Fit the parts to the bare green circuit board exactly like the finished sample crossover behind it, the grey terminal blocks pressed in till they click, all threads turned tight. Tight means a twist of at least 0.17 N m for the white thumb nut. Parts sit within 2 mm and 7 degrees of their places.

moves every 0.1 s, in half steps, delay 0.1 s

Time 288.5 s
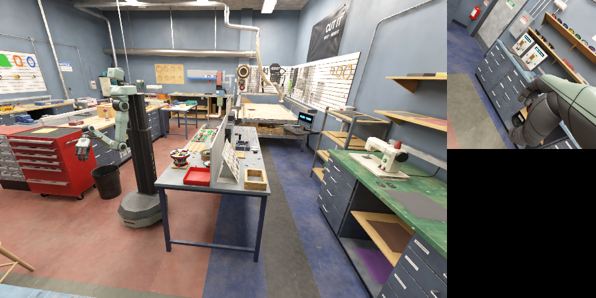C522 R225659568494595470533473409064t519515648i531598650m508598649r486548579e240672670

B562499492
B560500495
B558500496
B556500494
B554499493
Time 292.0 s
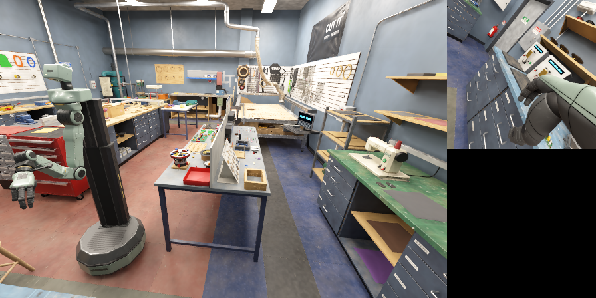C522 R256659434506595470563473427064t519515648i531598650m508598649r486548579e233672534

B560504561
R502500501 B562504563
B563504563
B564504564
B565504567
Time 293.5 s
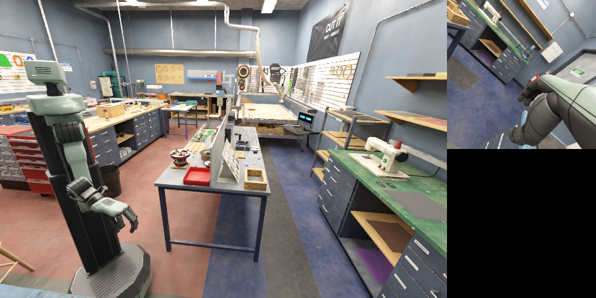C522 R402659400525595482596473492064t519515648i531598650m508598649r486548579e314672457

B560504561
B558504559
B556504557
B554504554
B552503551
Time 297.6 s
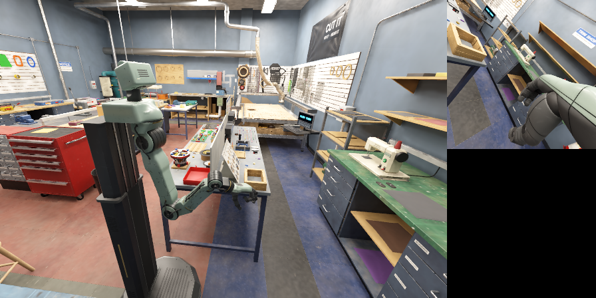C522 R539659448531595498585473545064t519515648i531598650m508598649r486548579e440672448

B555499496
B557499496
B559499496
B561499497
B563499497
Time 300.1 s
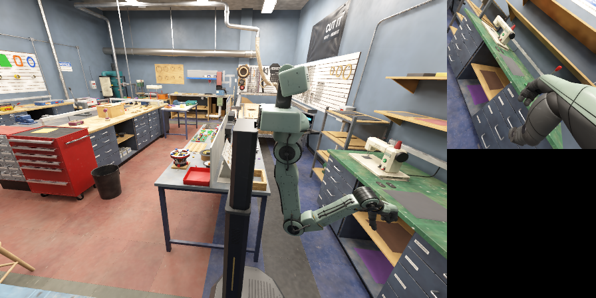C522 R700659419530595496589473538064t519515648i531598650m508598649r486548579e600672428

B530500498
B525500498
B521500498
B517500498
B513500499
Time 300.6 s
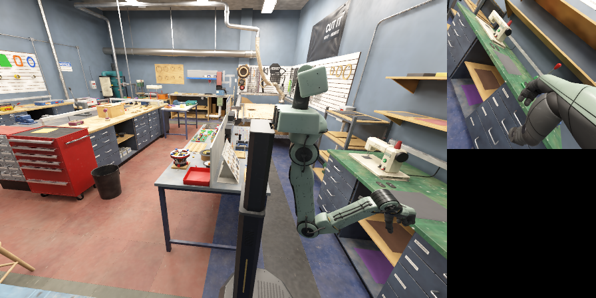C522 R715659415530595496589473537064t519515648i531598650m508598649r486548579e615672425

B508500499
hold
B502500502
B504500506
B509500510
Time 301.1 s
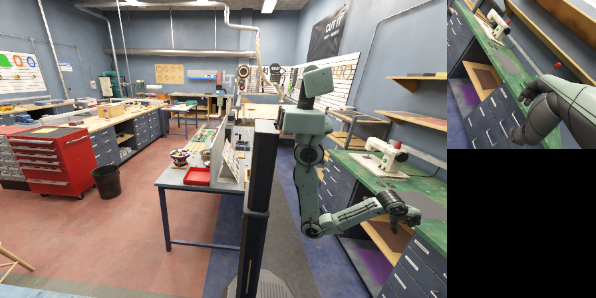C522 R719659415530595496589473537064t519515648i531598650m508598649r486548579e619672425

B513500515
B517500520
B521500524
R499500502 B525500528
B528501533
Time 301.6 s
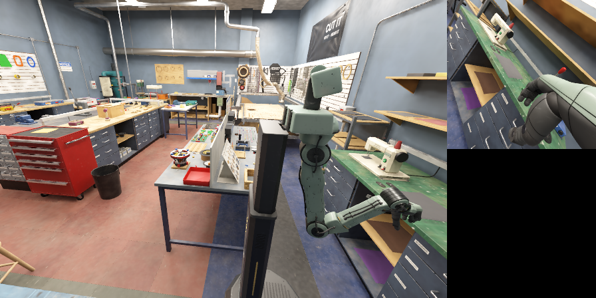C522 R727659422531595497587473542064t519515648i531598650m508598649r486548579e627672426

B531501538
B535501540
B538501543
B541502547
R501500503 B544502551
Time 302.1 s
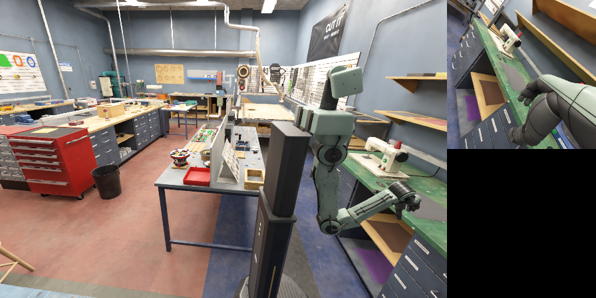C522 R746659442531595502580473554064t519515648i531598650m508598649r486548579e646672432

B547502553
B550502556
B552503559
B554503561
B555503562
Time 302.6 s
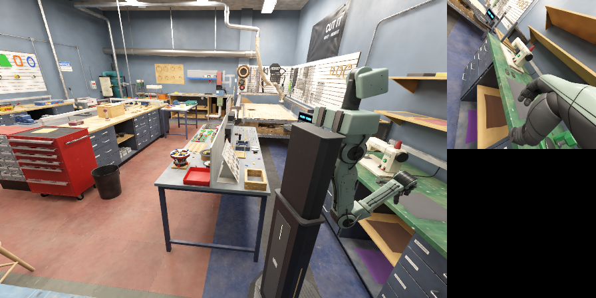C522 R767659476530595508566473570064t519515648i531598650m508598649r486548579e672672445

B557504565
B559504567
B560504566
B561504567
B562504569
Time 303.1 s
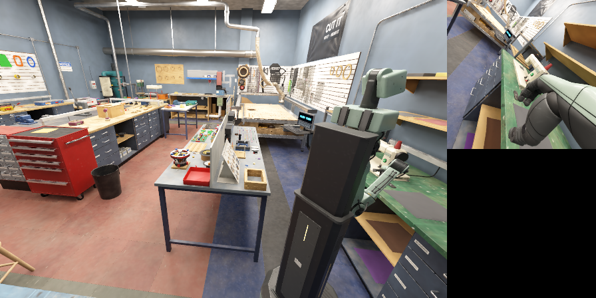C522 R783659522527595516547473584064t519515648i531598650m508598649r486548579e699672468

B562504570
B561505570
B561505569
B561504567
B561504566
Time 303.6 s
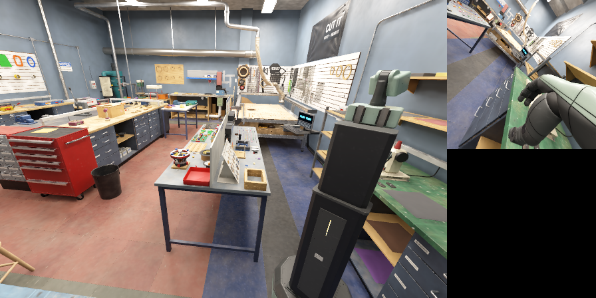C522 R787659568522595522524473593064t519515648i531598650m508598649r486548579e720672498

B560504567
B559504566
B557504564
B555504561
B553504559
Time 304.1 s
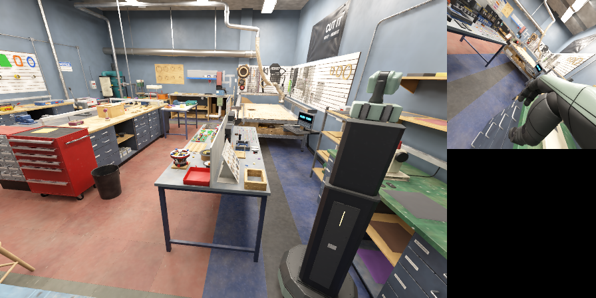C522 R777659622515595527497473596064t519515648i531598650m508598649r486548579e732672532

B551504556
B549503553
B546503550
B543503548
B541503544
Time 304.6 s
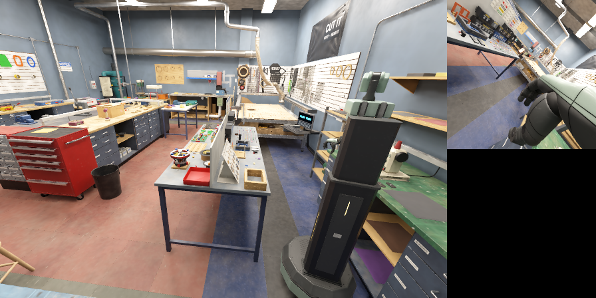C522 R759659660509595529476473593064t519515648i531598650m508598649r486548579e735672563

B538502539
B534502535
B530502532
B527501527
R501498498 B524501521
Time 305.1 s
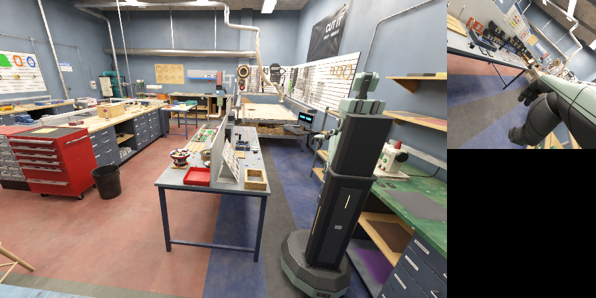C522 R740659685504595530461473588064t519515648i531598650m508598649r486548579e733672585

B520501518
R503500499 B516501515
B512501511
B508501508
B504501505
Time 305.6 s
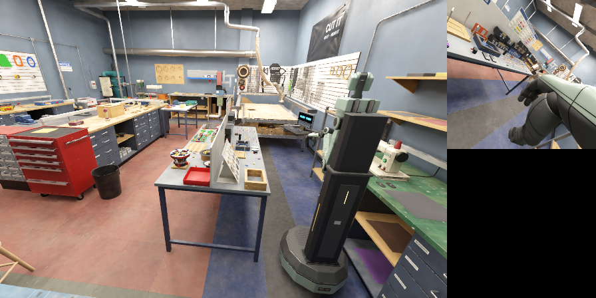C522 R731659696501595531454473585064t519515648i531598650m508598649r486548579e731672596

hold
hold
B500500500
B502500500
B505500501
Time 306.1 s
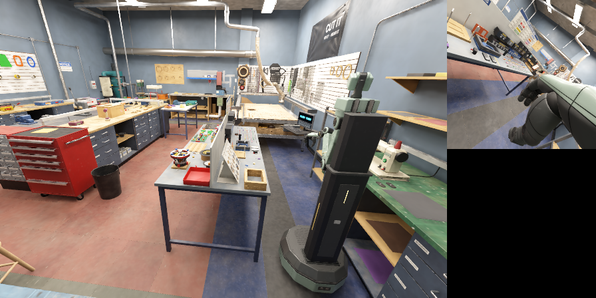C522 R731659697501595531454473585064t519515648i531598650m508598649r486548579e731672597

B509500501
B512500499
B516500498
B520500498
B523500497
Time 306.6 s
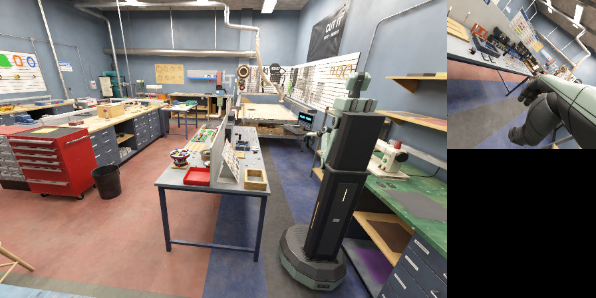C522 R729659703501595531453473584064t519515648i531598650m508598649r486548579e731672603

B526500497
B529500497
B532499496
B536499496
B539499498
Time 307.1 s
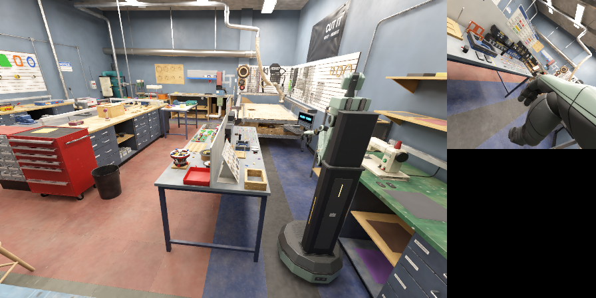C522 R729659718501595531453473584064t519515648i531598650m508598649r486548579e731672618

B541499500
B544499501
B547499502
B550499502
B552499503
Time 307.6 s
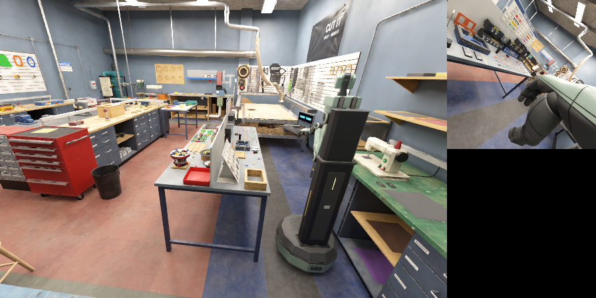C522 R729659741501595531452473584064t519515648i531598650m508598649r486548579e732672641

B554499505
B556499506
B558500506
B559500506
B561500505
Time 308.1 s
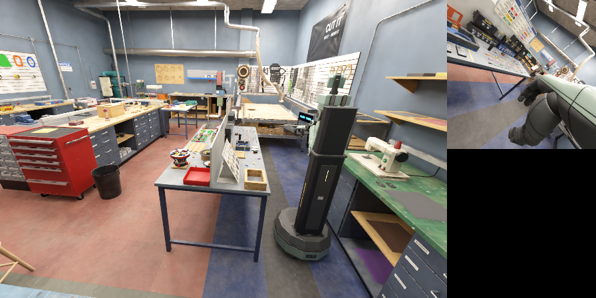C522 R728659772500595531451473583064t519515648i531598650m508598649r486548579e732672672

B563500504
B564500505
B565500505
B566500505
B566500505
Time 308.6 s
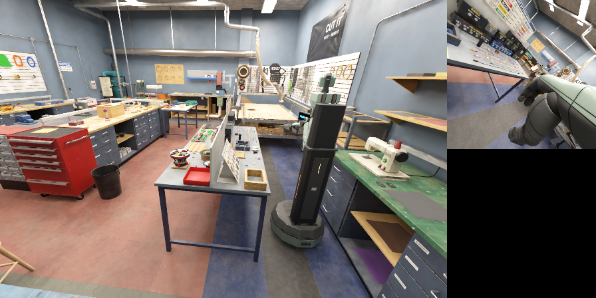C522 R726659807500595531450473582064t519515648i531598650m508598649r486548579e731672707

B567500505
B567500505
B567500505
B567500505
B567500505
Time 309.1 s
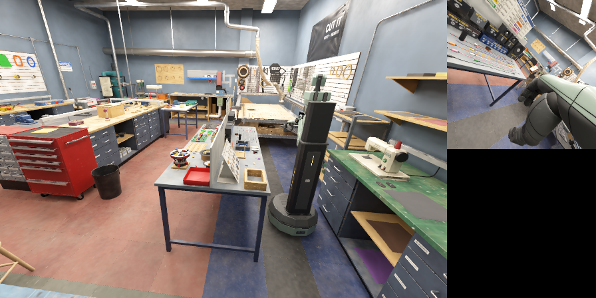C522 R723659844499595531448473581064t519515648i531598650m508598649r486548579e730672744

B567500505
B566500505
B565500505
B564500505
B562500505
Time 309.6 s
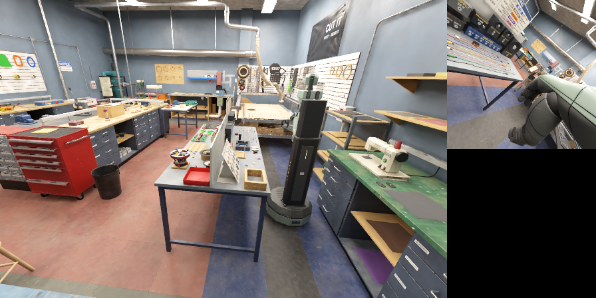C522 R720659881499595531447473580064t519515648i531598650m508598649r486548579e729672781

B561500505
B559500505
B558500504
B556500504
B554500504
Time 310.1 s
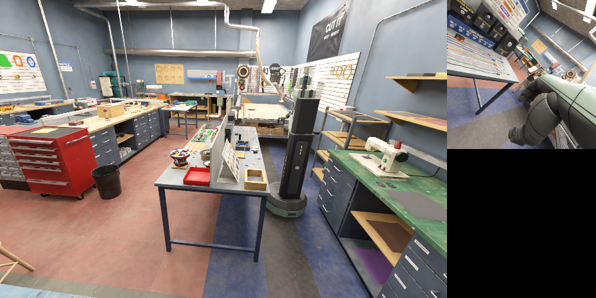C522 R716659914498595531446473580064t519515648i531598650m508598649r486548579e727672815

B551500504
B549500504
B546500504
B544500503
B541500503
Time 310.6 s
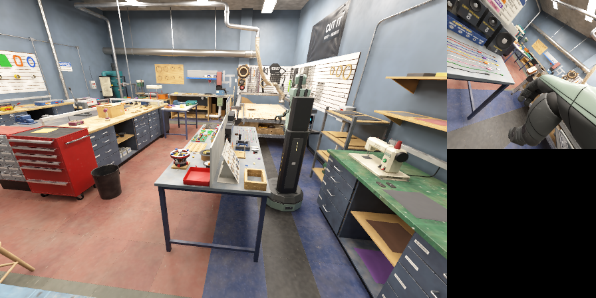C522 R713659942498595531445473579064t519515648i531598650m508598649r486548579e724672843

B538500503
B535500503
B532500502
B529500502
B526500502
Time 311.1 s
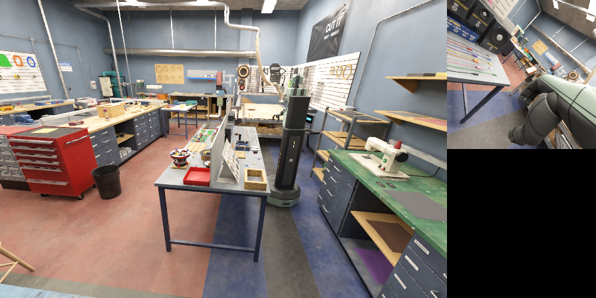C522 R710659961497595531444473578064t519515648i531598650m508598649r486548579e723672863

B522500502
B519500501
B515500500
B512500500
B508500500
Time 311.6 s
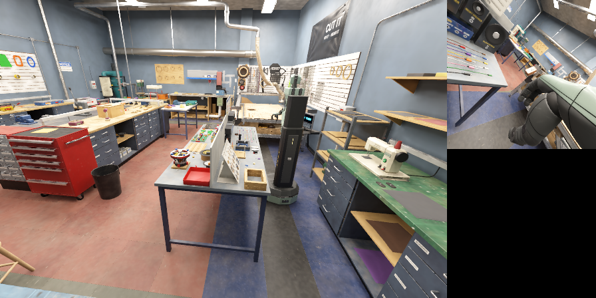C522 R708659974497595531443473578064t519515648i531598650m508598649r486548579e721672875

B505500499
hold
hold
hold
hold
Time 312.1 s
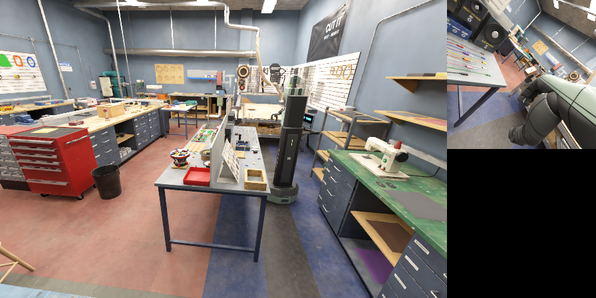C522 R708659977497595531443473578064t519515648i531598650m508598649r486548579e721672877

hold
R489502496
R472504488498500499500
R446508479
R423514471496500501500
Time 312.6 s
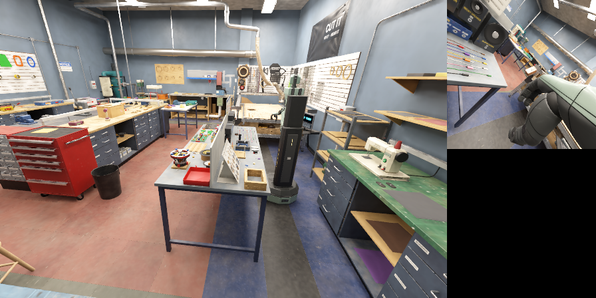C522 R706659976497595530444473578064t519515648i531598650m508598649r486548579e720672876

R406516465494500500500
R397518462494500500500
R396518459496498501500
R396518459496498501500
R396516459495500502500
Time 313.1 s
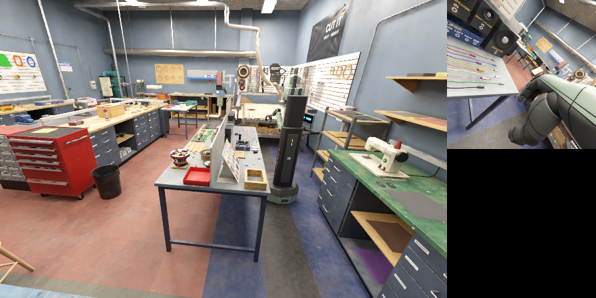C522 R680664965498597526443478579064t519515648i531598650m508598649r486548579e715674868

R398518460493500502500
R397518462494498500500
R393518460494498500500
R390520457493500502500
R384520455493500502500
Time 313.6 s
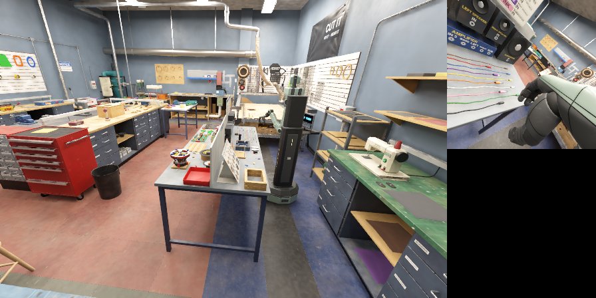C522 R654669955499598521443482580064t519515648i531598650m508598649r486548579e710673867

R379520453493498502500
R376520454493498502500
R376522454493498502500
R377522452493500502500
R377520452493500502500
